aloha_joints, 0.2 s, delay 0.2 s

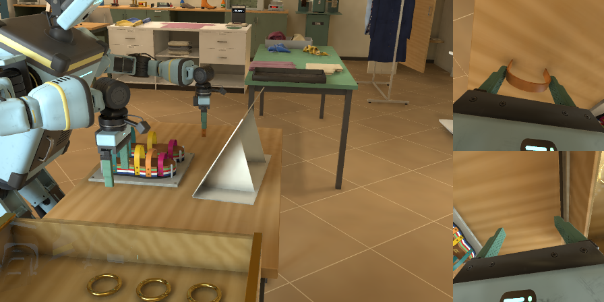R joints 123 75 -91 125 -85 93 -129, 398 -345 165, 0 0 -100, 0 -100 0, 101. L joints 76 71 -53 94 78 -90 32, 475 483 51, 0 0 -100, 21 -98 0, 86. Torso joints 407. Base. Camera 803 -1374 636, -11 93 -35, 99 13 2
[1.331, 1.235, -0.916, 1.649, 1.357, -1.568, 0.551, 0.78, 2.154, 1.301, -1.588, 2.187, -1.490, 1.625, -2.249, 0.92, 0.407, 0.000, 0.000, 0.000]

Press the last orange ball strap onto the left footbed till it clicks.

[1.361, 1.291, -0.876, 1.767, 1.410, -1.644, 0.605, 0.66, 2.154, 1.303, -1.588, 2.188, -1.490, 1.625, -2.249, 0.92, 0.407, 0.000, 0.000, 0.000]
